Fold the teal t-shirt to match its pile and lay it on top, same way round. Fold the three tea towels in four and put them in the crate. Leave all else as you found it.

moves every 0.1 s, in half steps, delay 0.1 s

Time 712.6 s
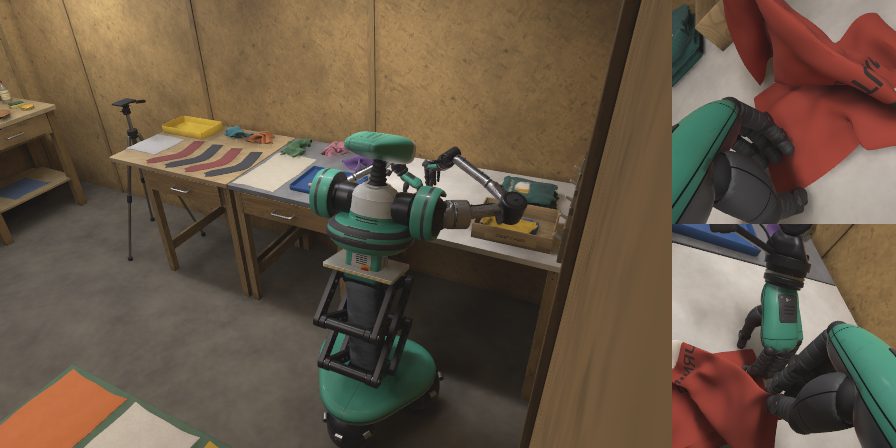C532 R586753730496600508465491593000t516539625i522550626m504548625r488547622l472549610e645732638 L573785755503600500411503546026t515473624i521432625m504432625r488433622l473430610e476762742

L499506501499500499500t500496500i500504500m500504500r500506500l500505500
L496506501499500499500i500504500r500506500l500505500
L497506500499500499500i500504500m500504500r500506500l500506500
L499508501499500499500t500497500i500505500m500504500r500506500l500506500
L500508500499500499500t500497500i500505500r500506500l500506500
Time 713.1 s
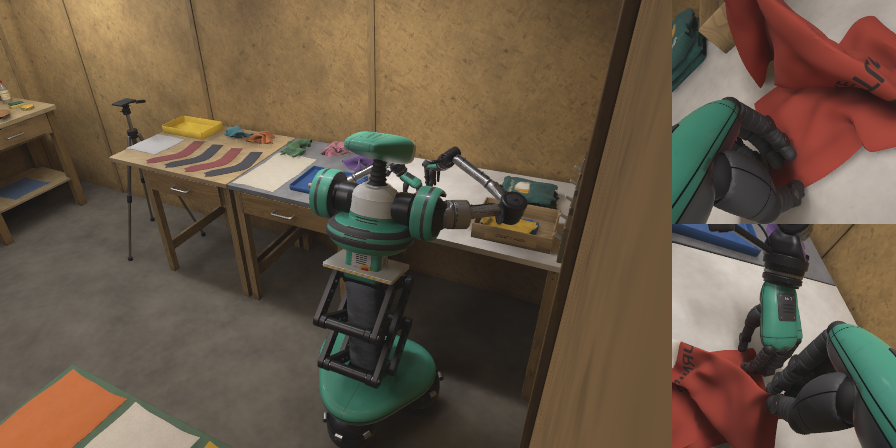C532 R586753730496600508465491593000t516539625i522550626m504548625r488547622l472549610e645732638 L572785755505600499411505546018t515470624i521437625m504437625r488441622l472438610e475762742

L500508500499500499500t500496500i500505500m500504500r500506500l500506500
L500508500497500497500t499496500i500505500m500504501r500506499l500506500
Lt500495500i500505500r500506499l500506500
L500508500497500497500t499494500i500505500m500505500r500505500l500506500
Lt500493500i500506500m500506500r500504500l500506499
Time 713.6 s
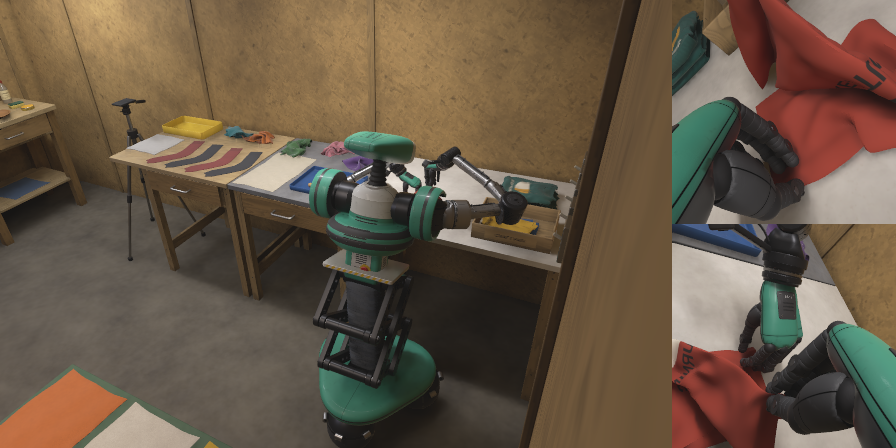C532 R586753730496600508465491593000t516539625i522550626m504548625r488547622l472549610e645732638 L572785755506600497411507546009t515468625i521444626m504442626r488450621l472447610e475763742

Lt500492500i500506500m500506500
Lt500491499i500506499m500506499
Lt500490499i500506498m500507499
L501508499t500489498
Lm500506499
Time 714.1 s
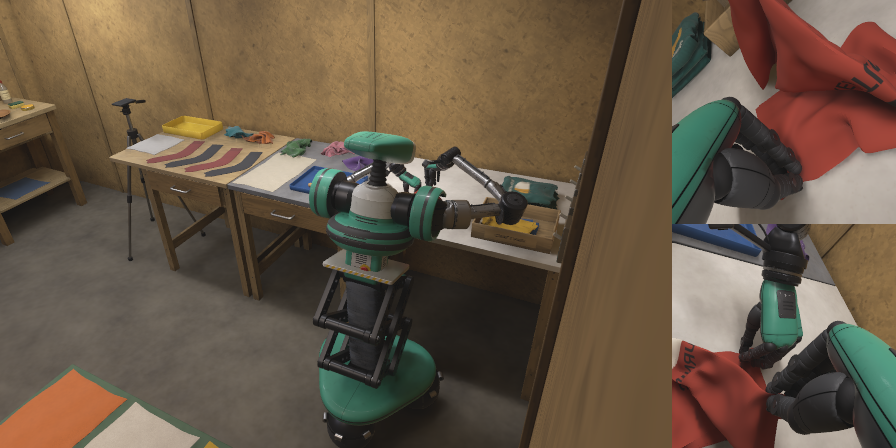C532 R586753730496600508465491593000t516539625i522550626m504548625r488547622l472549610e645732638 L572785755507600497411508546000t515463626i521452625m504448626r488453621l472451609e475763742

Lt500488496m500503498
Lt502476491i499508497m500506497
Lt503466484i498514494m501509495
Lt504465483i498515493m501511495
Lt504466483
hold
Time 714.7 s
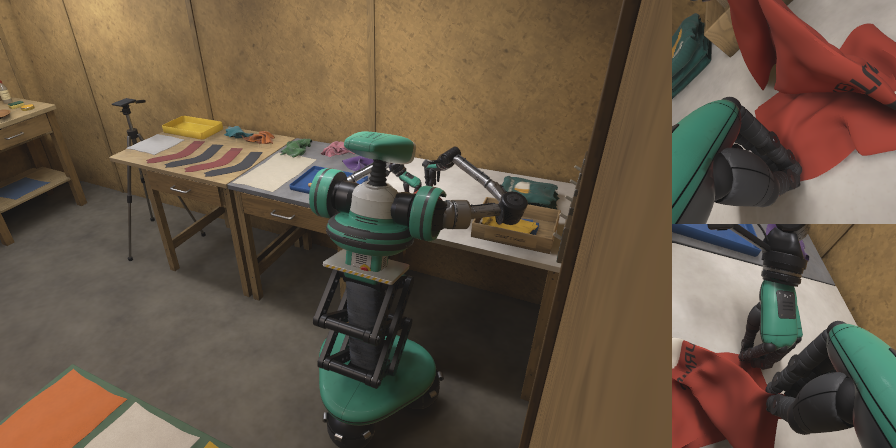C532 R586753730496600508465491593000t516539625i522550626m504548625r488547622l472549610e645732638 L572785755507600497411508546000t514459625i520453625m504448626r488453621l472451609e474763742

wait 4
L500498500
L497488500
L497474500500498503500
L494462500501496501500
L490456499500494500500
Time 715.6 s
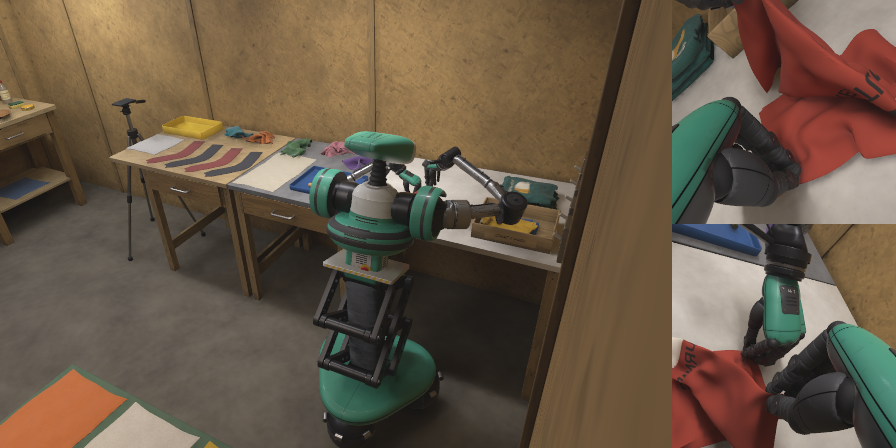C532 R586753730496600508465491593000t516539625i522550626m504548625r488547622l472549610e645732638 L572781755506600497411507545000t513459625i520453625m504448626r488453621l472451609e475761743

L486456500500490500500
L483458500499482499500
L480462500499478499500
L480468500499478499500
L484476499499482499500
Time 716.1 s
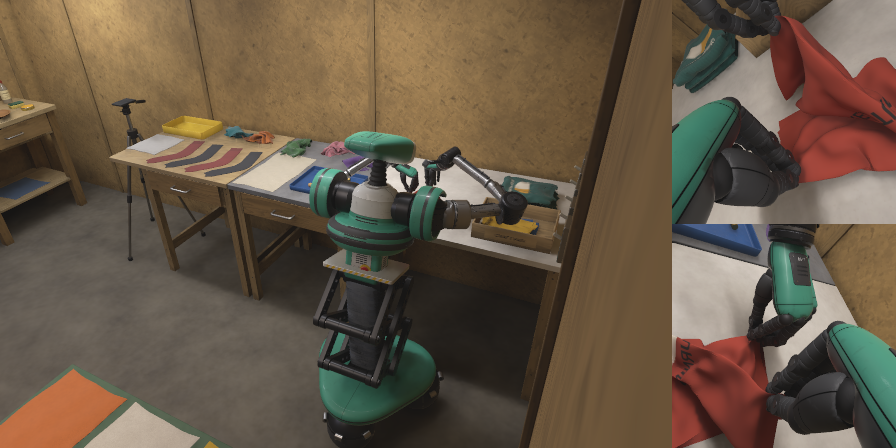C532 R586753730496600508465491593000t516539625i522550626m504548625r488547622l472549610e645732638 L567770755508600498405508531000t513459625i520453625m504448627r488453621l472451609e469759744

L492488500
hold
L500500500500500500500
hold
hold
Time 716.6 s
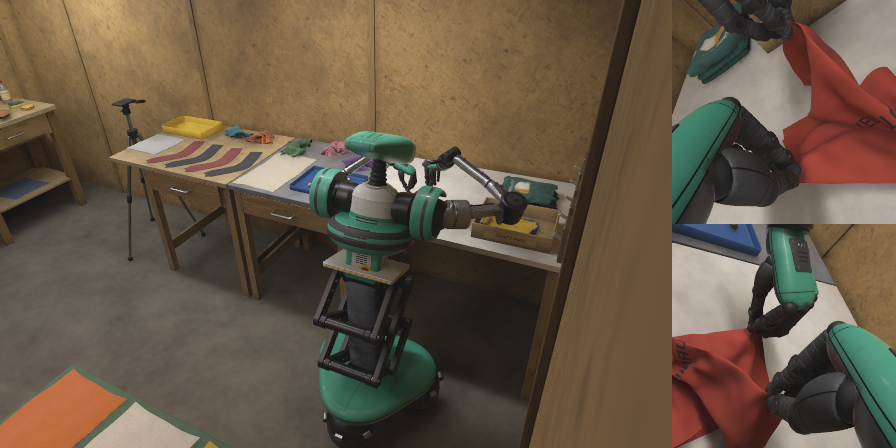C532 R586753730496600508465491593000t516539625i522550626m504548625r488547622l472549610e645732638 L566769755508600497404509526000t513459625i520453625m504448627r488453621l472451609e468759744

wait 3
R503498497500504500500 L493490501500494500500
R506494497500508500500 L486478503500486500500
R510490496501514499500 L477464503501476499500
R514488494501516499500 L473458504501470499500
R516486493501518499500 L469456506501466499500
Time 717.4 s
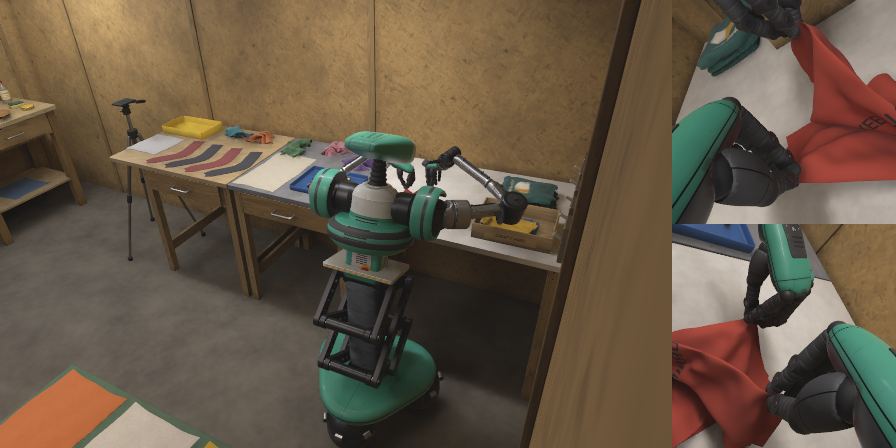C532 R588752730497600509471490595000t516539625i522550626m504548625r488547622l472549610e645732637 L563764755509600499402509515000t513459625i520452625m504448627r488453621l472451609e463757744

R516486493500518500500 L469460506500466500500
R517488494500518500500 L469464506499466499500
R518490493501520499500 L469466506499468499500
R517488491501520499500 L470470504501468499500
R518488490501520499500 L470472504503466500500
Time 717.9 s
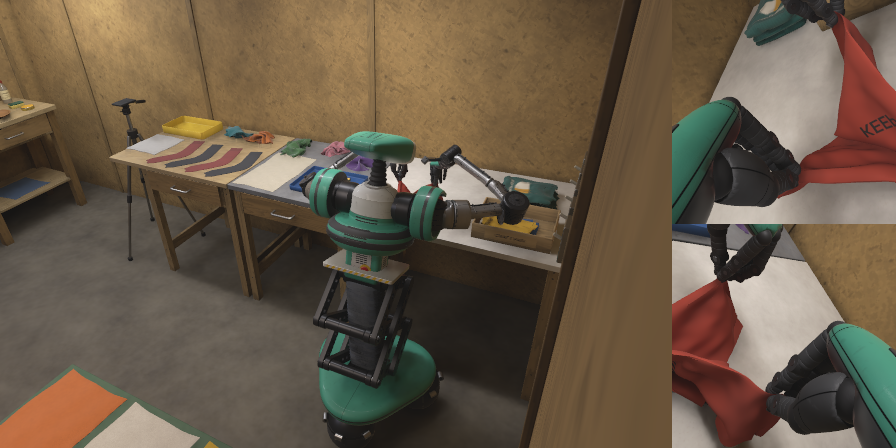C532 R592749728499599511487489599000t516539625i522550626m504548625r488547622l472549610e645730634 L555755757511599501402511486000t513459625i520452625m504447627r488453621l472451609e455753743

R520488491500520500500 L469474503500466500500
R520488491500520500500 L467474504500468500500e472480497
R520488491501520499500 L469476506501468499500
R520488491501520499500 L470480504501466499500
R521490490500520500500 L469482503500466500500
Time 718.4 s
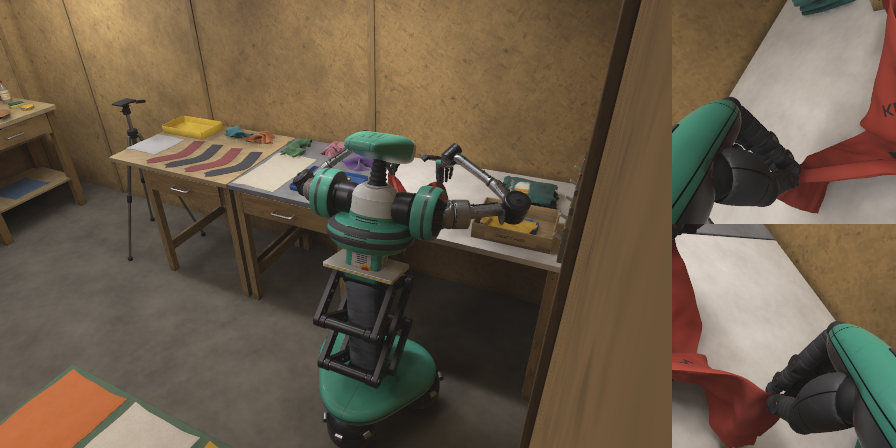C532 R597746726502599512505488599000t516539625i522550626m504548625r488547622l472549610e646728632 L548748758511599506410512458000t513459625i520452625m504447627r488453621l472451609e449749743

R521490490501520501500 L470484504500468500500
R521490490501520501500 L470484504499468499500
R521492490501522501500 L470486504499466499500
R521492490501522501500 L469486506497466497500
R523494489501520504500 L470488504499468496500
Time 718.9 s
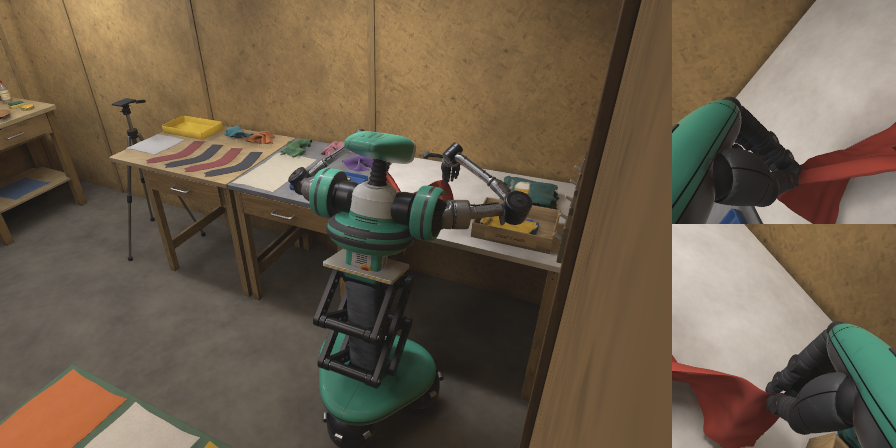C532 R603744724502599513523487596000t516540625i522551626m504548625r488547622l472549610e646727630 L540744760510599508427513433000t513459625i520452625m504447627r488453621l472451609e445746742

R523494489503520506500 L470490504499468496500
R524494487503520506500 L472492506499468496500
R520496491504516504500 L476492504497474497500
R514496494503512503500 L483496503497480497500
R507498496 L490498501
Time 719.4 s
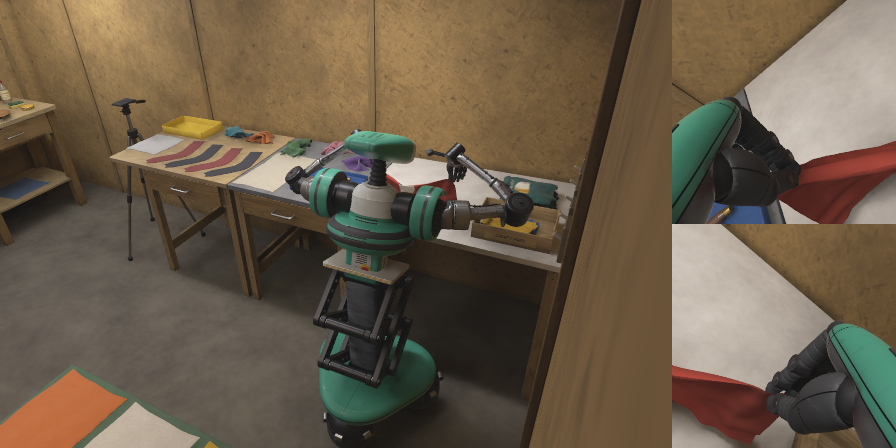C532 R608743722500599515539486591000t516540625i522551626m504547625r488547622l472549610e646727625 L533742761512599509447514416000t513458625i520452625m504447627r488453621l472451609e442745741

hold
L500498500500500500500
hold
R500500500500502500500
hold
